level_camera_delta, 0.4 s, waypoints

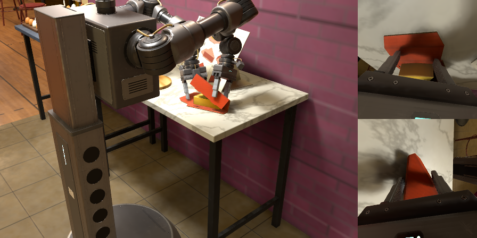R 162 638 1442, -21 89 -40, -66 -43 -62, 65. L 70 680 1546, 15 91 -39, 94 0 35, 79. Base. Camera 1497, -1 46 89, 100 2 0

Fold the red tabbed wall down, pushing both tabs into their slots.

R502519500495504498495 L501508500500499500501 B500500500
